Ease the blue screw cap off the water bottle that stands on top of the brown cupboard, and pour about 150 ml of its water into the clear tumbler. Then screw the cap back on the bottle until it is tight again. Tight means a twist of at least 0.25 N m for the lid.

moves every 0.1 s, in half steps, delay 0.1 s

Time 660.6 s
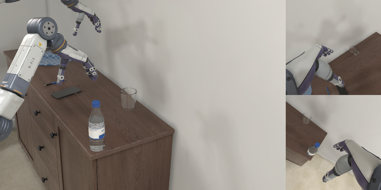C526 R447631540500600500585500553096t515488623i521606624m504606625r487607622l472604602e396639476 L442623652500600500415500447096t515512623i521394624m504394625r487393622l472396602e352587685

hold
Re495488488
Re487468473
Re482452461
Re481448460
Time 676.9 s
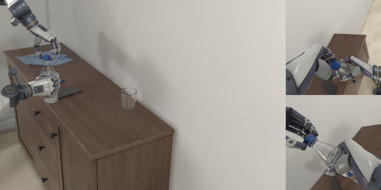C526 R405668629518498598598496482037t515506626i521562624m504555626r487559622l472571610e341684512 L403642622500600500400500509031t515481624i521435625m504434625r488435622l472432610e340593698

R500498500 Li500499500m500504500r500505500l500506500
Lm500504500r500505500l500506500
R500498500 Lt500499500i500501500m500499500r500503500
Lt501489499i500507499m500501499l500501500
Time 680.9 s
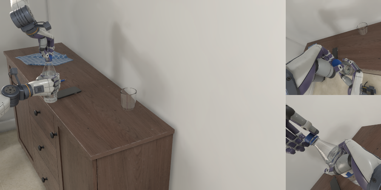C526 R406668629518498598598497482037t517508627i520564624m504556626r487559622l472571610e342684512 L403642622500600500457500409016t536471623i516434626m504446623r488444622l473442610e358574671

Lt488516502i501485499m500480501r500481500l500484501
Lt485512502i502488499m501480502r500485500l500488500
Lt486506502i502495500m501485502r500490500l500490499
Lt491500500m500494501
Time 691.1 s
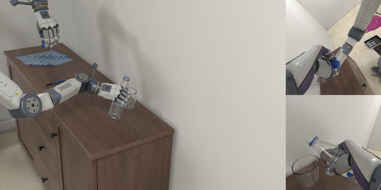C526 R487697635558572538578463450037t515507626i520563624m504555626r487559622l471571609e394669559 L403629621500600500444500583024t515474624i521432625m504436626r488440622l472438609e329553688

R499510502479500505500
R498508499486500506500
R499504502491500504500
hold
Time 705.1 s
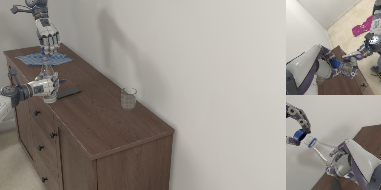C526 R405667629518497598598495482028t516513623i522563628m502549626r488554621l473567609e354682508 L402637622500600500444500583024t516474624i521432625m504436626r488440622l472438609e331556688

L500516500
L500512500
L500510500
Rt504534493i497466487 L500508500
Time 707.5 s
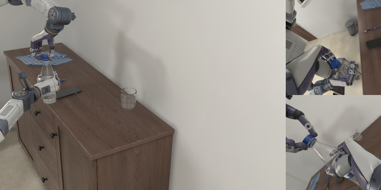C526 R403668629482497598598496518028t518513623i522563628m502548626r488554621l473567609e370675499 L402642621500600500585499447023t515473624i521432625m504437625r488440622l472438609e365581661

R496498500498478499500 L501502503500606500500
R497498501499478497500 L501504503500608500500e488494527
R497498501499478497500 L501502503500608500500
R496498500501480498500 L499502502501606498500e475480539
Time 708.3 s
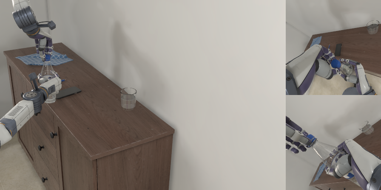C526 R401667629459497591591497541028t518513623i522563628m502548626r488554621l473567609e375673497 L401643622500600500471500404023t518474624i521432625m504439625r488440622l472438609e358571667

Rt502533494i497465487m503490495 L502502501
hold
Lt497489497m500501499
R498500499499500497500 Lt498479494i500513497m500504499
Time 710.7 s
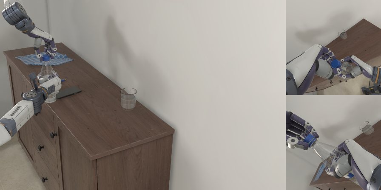C526 R400667629459497591591496541030t516513623i522567629m506549627r488554621l473567609e374673498 L401643622500600500418500443034t523478624i521424626m504434625r488433622l472432610e349569680

L500500500t495504500m500492500r500493500l500490499
Rt504533494m503493496 Lm500498500r500496500
Lt499497500i500501500
hold
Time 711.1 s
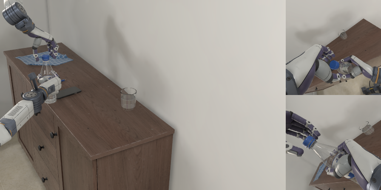C526 R400667629459497591591496541030t516513623i521567629m502549626r488553621l473567609e374673497 L401643622500600500418500443058t515490624i521417626m504417625r488418622l472416610e349569680

hold
Rt505533494m501491496r500497499
hold
L500498500
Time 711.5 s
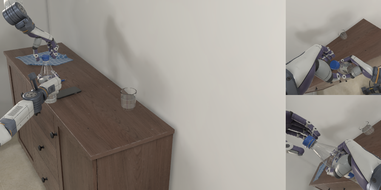C526 R400667629459497591591496541030t516513623i521567629m504549626r488553621l473567609e374673497 L401643622500600500418500443056t515489624i521418626m504417625r488418622l472415609e349569680

hold
hold
hold
L500500500500478500500t500499501r500502500l500502500
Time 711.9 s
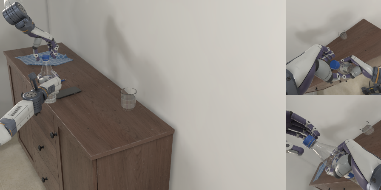C526 R400667629459497591591496541030t517513623i521567629m503549626r488552621l473567609e374673497 L402643622500600500418500443056t515489624i521418626m504417625r488418622l472415609e349569680

L499498502500456500500t500492500i500504500m500502500r500504500l500504500
L499498502500438500500t500496500m500504500
L497498501500434500500t500491499i500505500m500502500r500504500l500504500
Ri497461485m501492496 L498500499500448500500t501479496i500511498m500507499r500504500l500504500
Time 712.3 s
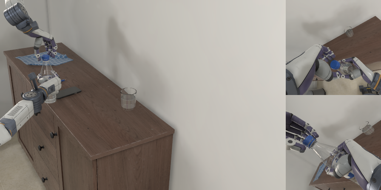C526 R400667629459497591591496541030t517513623i521567629m503549626r488552621l473567609e374673497 L401642622500600500434500425049t515484624i521421626m504419625r488421622l472419609e353569676

L500500500502468501500t500497500i500505500m500504500r500505500l500504500
L499500502502486501500t500499501i500504500m500504501r500506500l500504500
Lt500507502i500502501m500503501r500506500l500504500
Li500504500m500504500r500506500l500504500
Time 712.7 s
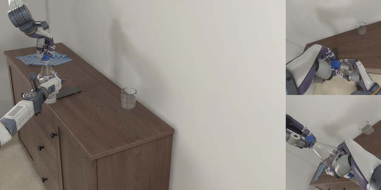C526 R400667629459497591591496541028t517512623i522563628m502548626r488552621l473567609e375673497 L401642622500600500455500411035t515477624i521428625m504424625r488426622l472423609e356569671

Lt500503500i500505500m500505500r500506500l500505500
Ri496464486m502493497 Li500505500m500505500r500506500l500505500
Li500505500m500505500r500506500l500505500
Li500505500m500505500r500506500l500505500
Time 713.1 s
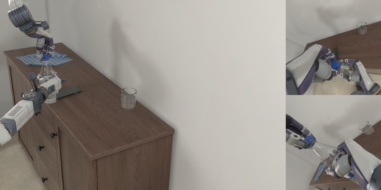C526 R400667629459497591591496541029t517512623i522564628m503549626r488552621l473567609e374673497 L401642622500600500455500411034t515480625i521433625m504430625r488434622l472429609e356569671

Li500501500m500505500r500506500l501506500
Li500499500m500505500r500506500l501506500
Lm500505500r500506500l500506500
Lm500505500r500506500l500505500
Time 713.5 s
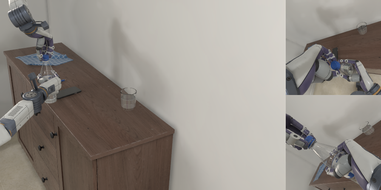C526 R400667629459497591591496541030t517512623i523567629m503549627r487553621l473567609e374674498 L401642622500600500455500411030t515480624i521435626m504436625r488441622l473436609e356569671

Lt500493499i500504499m500501499r500498500l500501500
Lt502480496i500510497m500504498
Lt503467490i499517494m500507496
Lt503471491i499515495m500508496
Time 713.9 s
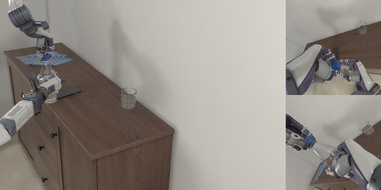C526 R400667629459497591591495541030t516513623i523567629m503549627r487553621l473567609e374674498 L401642622500600500455500411026t515478624i521436625m504438625r488444622l472440609e356569671

Lt503472491i499518495m500511496r500502500l500502500
Rt505533494m501492496 Li499518494
hold
hold
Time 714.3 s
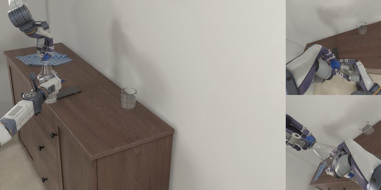C526 R400667629459497591591496541030t517512623i523566629m503549627r487553621l473567609e374673497 L401642622500600500455500411023t515475624i521436626m504437625r488442622l472440609e356569671

L500500500500522500500
L500500500500544500500
L500500500500558500500
L497500501498560499500t500470489i500519493
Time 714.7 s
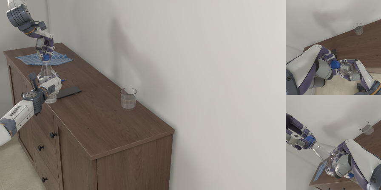C526 R401667629459497591591496541030t517512623i523566629m503549626r487553621l473567609e374673497 L401642622500600500444500417023t517475624i520436626m503439625r488444622l472441609e354569673

L498500499498562499500t497466487i500521492m501510496
Rt505534494i496460484r501497499 L498500499500558500500t495463484i500524490m501510495
L501500498500540500500t493462483i500526489
Li500527489
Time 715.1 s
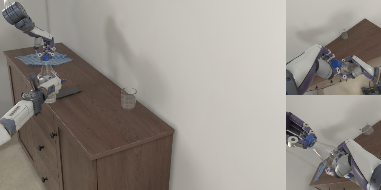C526 R401667629460497592592496540029t518512623i522565629m503549626r488553621l473567609e374674498 L401642622500600500417500445020t523473624i520434626m503441625r488444622l472441609e348570682

Lt492464484
hold
Lt492466485m502512495
L500500500500510500500
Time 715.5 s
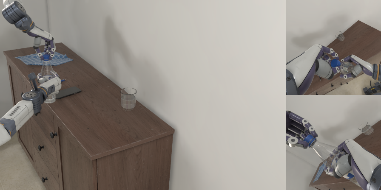C526 R401667629460497592592496540029t519512623i521563628m503548626r488552621l473567609e374674497 L401642622500600500413500451017t522471623i532438625m502439625r488444622l472441609e347570683

Rt502535494 L500500500500526500500m503513494
L499500502500530500500
Lt491466484i488524489
L498498499498510499500
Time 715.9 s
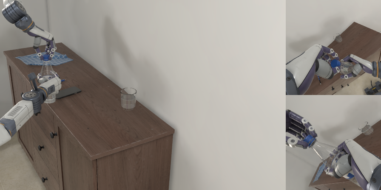C526 R401667629460497592592496540029t519511623i521563628m503548626r488552621l473567609e374673497 L401642622500600500408500460017t522471623i532438625m503439625r488444622l472441609e345571686

hold
Rt501535494m501493497
L500500500500502500500t490466484i491526488
hold
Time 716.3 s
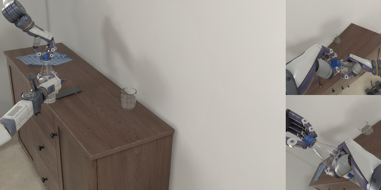C526 R401667629460497592592496539029t518511623i521563628m503548626r488552621l473567609e374673497 L401642622500600500407500463018t522471623i529437625m504438625r488444622l472441609e345571687

Lt495482494i495514495m501508496
Rt504535494r500498499 Lt505499500i508499500m500503499
Lt506501500i507497501m499501499r500498500l500498500
Lt503502499i505494500m500498499r500495500l500495500
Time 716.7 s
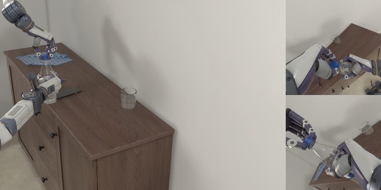C526 R400667629460498591591496540029t517512623i521563628m502548626r488551621l473567609e375673497 L401642622500600500407500464021t519474624i524438625m504435626r488444622l472441609e345571687

Lt500508500i502489500m500490499r500484500l500486500
Lt496521500i500479500m501481499r500472500l500478501
Lt495526500i497473500m500477500r500473501l499472498
Lt495519500m500480500l499478497
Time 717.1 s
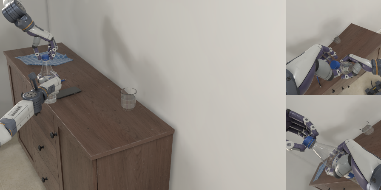C526 R400667629459497591591496541029t517511623i521563628m502548626r488551621l473567609e374673497 L401642622500600500407500464041t521483624i529426625m504426625r488428622l472427610e344571687

Lt497509500i495490500m500488500r500488499l501487497
Li495497500l501495498
Lt499500500
hold
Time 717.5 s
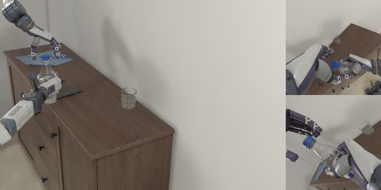C526 R400667629459497591591496541029t517511623i521563628m502548626r488551621l473567609e374673497 L401642622500600500407500464080t516501624i523406626m504406625r488407622l473406607e344571687

hold
L500498500
hold
L500496500
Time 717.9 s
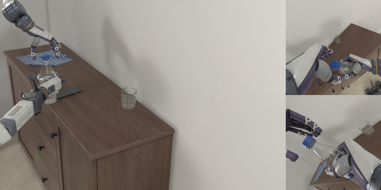C526 R400667629459497591591496541029t517511623i521563628m502548626r488551621l473567609e374673497 L401642622500600500407500464080t515501624i521405625m504406625r487405622l473408608e344571687

L500488500e496488495
L500478500
L500466500
L498460499
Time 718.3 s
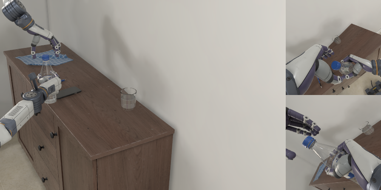C526 R400667629459497591591496541029t517511623i521563628m502548626r488551621l473567609e375673497 L401640622500600500407500464080t515501624i521405625m504406625r487405622l473408608e344569687

L500460500
L498470499
L500484500
L500494500
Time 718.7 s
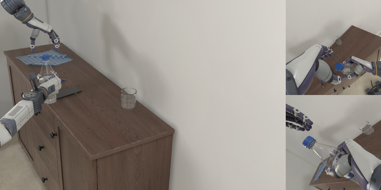C526 R400667629459497591591496541029t517511623i521563628m502548626r488551621l473567609e375673497 L401633622500600500407500464080t515501624i521405625m504406625r487405622l473408608e341566687

L500498500
hold
hold
R508500493500504500500 L500496500t500502500i500498500m500498500r500497500l499494498
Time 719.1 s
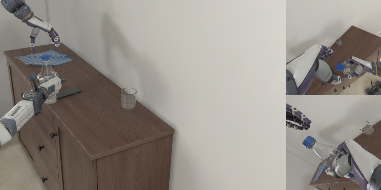C526 R400667629459497591591496541029t517511623i521563628m502548626r488551621l473567609e375673497 L401632622500600500407500464080t515501624i521405625m504406625r487405622l473408608e341565687

R518500483500508500500 L500488500t500505501i500495500m500495500r500495500l499493497
R538500464500516500500 L500476500
R555500448500524500500 L498464499t500504500i500496500m500495500r500496500l500494497
R573502432502534501500 L498454499r500497500
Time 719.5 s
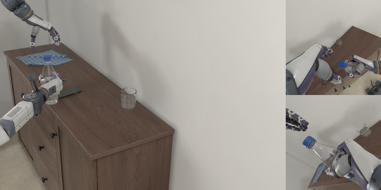C526 R404667626464497593593496536029t517511623i521563628m502548626r488551621l473567609e372674496 L401630622500600500407500464089t515506625i521401625m504402625r487401622l472403606e340564687

R581502425502538501500 L498448499t500504499i500496500m500496500r500495500l499495497
R587502422502540501500 L500452500m500497500l499496498
R589500423503540499500t503535494 L500462500t500505499i500496499m500495500r500495500l499495497
R589502423504540502500 L502474501
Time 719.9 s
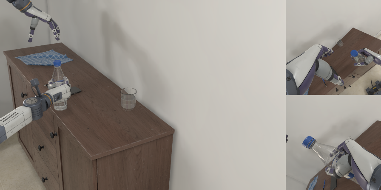C526 R420667613486496599599496514029t517511623i521563628m502548626r488551621l473567609e359675493 L401621622500600500407500464096t515509624i522396625m504397626r487396622l472400605e338561686

R587502422504540502500 L500484500
R587500422502540501500 L500492500
R588500425502540501500e475514525
R588500425502540501500e485514528
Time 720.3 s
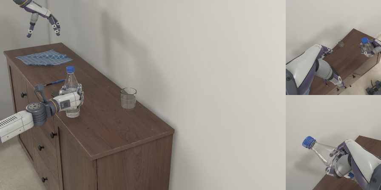C526 R438667598512493599599496488029t516512623i521563628m502549626r488552621l473567609e351677495 L401617622500600500407500464096t515512623i522394624m504394626r487393622l472399604e337559686

R587506427504540502500e488516535
R582522433503536499500e479526564
R572548439502530501500e457542618
R553574456501520503500e444544667
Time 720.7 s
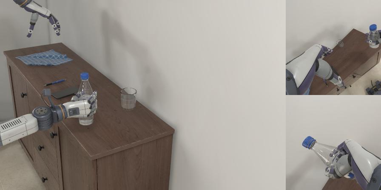C526 R456669584536492593593496463029t516512623i521563628m502549627r488552621l473567609e348681503 L401617622500600500407500464096t515512623i522394624m504394626r487393622l472399604e337559686

R537592470500514504500e458532666
R521588482e483514620
R514566487500504500500e503504558
R511544488e509500525
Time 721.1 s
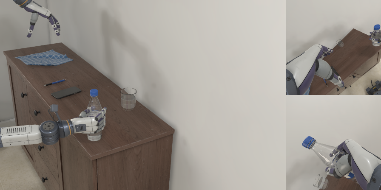C526 R464684577545491589589498454029t516512623i521563628m502549627r488552621l473567609e340687532 L401617623500600500407500464096t515512623i522394624m504394626r487393622l472399604e337559686

R506530492500504500500e507500508
R504518497e505500498
R502516501e504502497
R500510500e505502496
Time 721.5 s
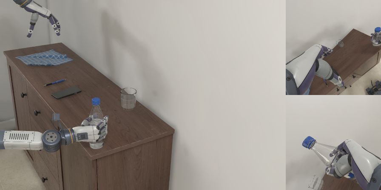C526 R466691575547491588588497453029t516512623i521563628m502549627r488552621l473567609e341687535 L401617622500600500407500464096t515512623i522394624m504394626r487393622l472399604e337559686

R500508500e504500493
hold
hold
hold
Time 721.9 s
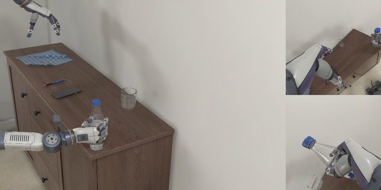C526 R466692575547491588588497452029t517512623i521563628m502549627r488552621l473567609e342687535 L401617622500600500407500464096t515512623i522394624m504394626r487393622l472399604e337559686

hold
hold
hold
R499504497t502518499i499480495m501496498r500499500
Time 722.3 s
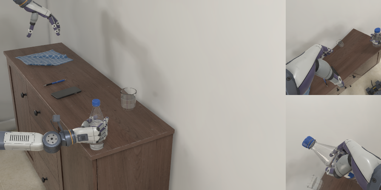C526 R466692575547491588588497452029t517512623i522563628m502549627r488552621l473567609e342687534 L401617622500600500407500464096t515512623i522394624m504394626r487393622l472399604e337559686

Rt499500500i500499500m500499500r500499500e500500491
R499504497t500498500i499501500m500502500r500502500l500502500
R499504497t500498500i498499499m500504500r500505500l500505500
R497504496t500495500i499505497m499517501r499517500l500506500e499500488
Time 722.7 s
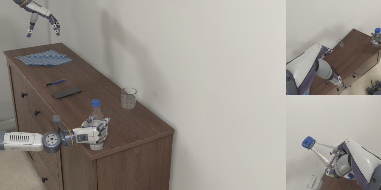C526 R466692575547491588588497452037t516508624i523571629m502550627r488552621l473567609e342687533 L401617622500600500407500464096t515512623i522394624m504394626r487393622l472399604e337559686

R495504493t499484500i499519495m499540499r498532501l499521501e498500487
R491502484t499479498i499533492m500545499r498536501l499525498
R487498473t499480496i499534495m501537498r501530501l499524495
R479496459t499491496i500518498m503521498r502520499l502513495
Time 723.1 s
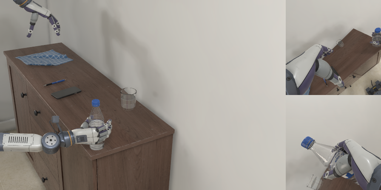C526 R465692574547491588588497452081t516491624i521589625m501585627r486583623l471588609e341687531 L401617622500600500407500464096t515512623i522394624m504394626r487393622l472399604e337559686

R470494445t499501500i500503500r502512499l501510495
R464492433t499506502r500509499
R461492425
R461494425
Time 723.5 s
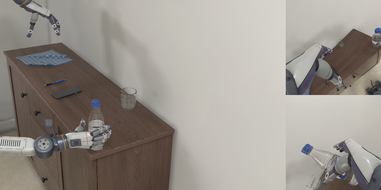C526 R461692566547491588588497452096t515483621i521605625m504606626r488603622l472602603e336686525 L401617622500600500407500464096t515512623i522394624m504394626r487393622l472399604e337559686

R463494430
R471496448i501504499
R482498465
R492498485e494496486
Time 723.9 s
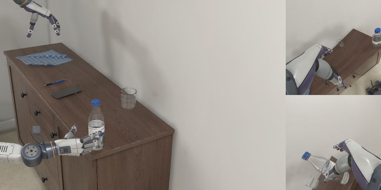C526 R453690551547491588588498452096t515487623i521603625m504606625r487607622l472605602e328683517 L401617622500600500407500464096t515512623i522394624m504394626r487393622l472399604e337559686

hold
hold
hold
hold
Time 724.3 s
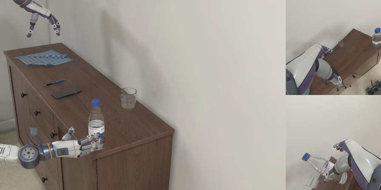C526 R452690549547491588588498452096t515487623i521605624m504606625r487607622l472605602e327683516 L401617622500600500407500464096t515512623i522394624m504394626r487393622l472399604e337559686

hold
hold
hold
hold
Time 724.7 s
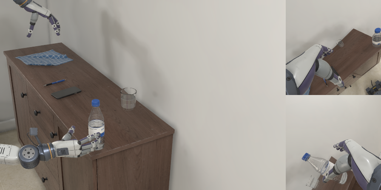C526 R452690549547491588588498453096t515487623i521605624m504606625r487607622l472605602e328683516 L401617622500600500407500464096t515512623i522394624m504394626r487393622l472399604e337559686

hold
hold
hold
hold
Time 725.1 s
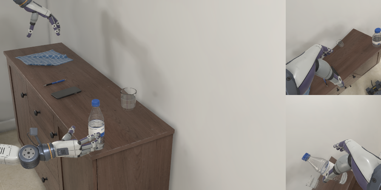C526 R452690549547491588588498452096t515487623i521605624m504606625r487607622l472605602e328683516 L401617622500600500407500464096t515512623i522394624m504394626r487393622l472399604e337559686

hold
hold
hold
hold
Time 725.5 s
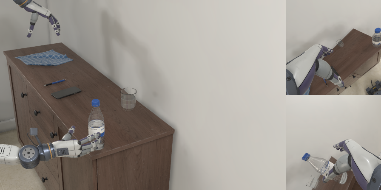C526 R452690549547491588588498452096t515487623i521605624m504606625r487607622l472605602e328683516 L401617622500600500407500464096t515512623i522394624m504394626r487393622l472399604e337559686

done
